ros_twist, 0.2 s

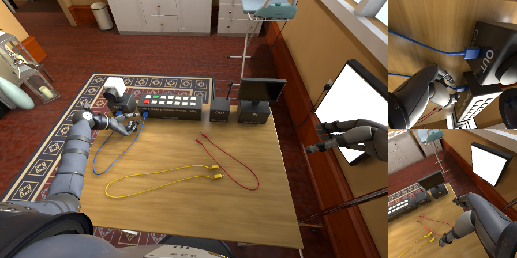R 421 -243 1065, 15 71 -69, 82 -48 -31, 96, tips 15 -12 123, 21 106 124, 4 106 125, -13 107 122, -28 104 102. L 582 361 809, 74 -66 -12, 12 -5 99, 13, tips 15 -27 124, 15 -67 125, 6 -44 73, -10 -40 68, -22 -40 58. Base. Head 12 53. Camera 142 -15 1409, 58 15 -80, 21 -98 -2

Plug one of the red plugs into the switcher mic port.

right_twist: {linear: {x: 0.000, y: 0.000, z: 0.000}, angular: {x: 0.00, y: 0.00, z: 0.00}}
right_gripper: {position: 0.096}
right_thumb: {thumb_x: 0.000, thumb_y: 0.000, thumb_z: 0.000}
right_index: {index_x: 0.000, index_y: 0.000, index_z: 0.000}
right_middle: {middle_x: 0.000, middle_y: 0.000, middle_z: 0.000}
right_ring: {ring_x: 0.000, ring_y: 0.000, ring_z: 0.000}
right_little: {little_x: 0.000, little_y: 0.000, little_z: 0.000}
left_twist: {linear: {x: -0.085, y: 0.058, z: 0.078}, angular: {x: 0.46, y: 0.06, z: 0.02}}
left_gripper: {position: 0.014}
left_thumb: {thumb_x: 0.000, thumb_y: 0.000, thumb_z: 0.000}
left_index: {index_x: 0.000, index_y: 0.000, index_z: 0.000}
left_middle: {middle_x: 0.000, middle_y: 0.000, middle_z: 0.000}
left_ring: {ring_x: 0.000, ring_y: 0.001, ring_z: -0.005}
left_little: {little_x: 0.001, little_y: 0.003, little_z: 0.005}
cmd_vel: {linear: {x: 0.000, y: 0.000}, angular: {z: 0.00}}
head: {pan: 0.00, tilt: 0.00}
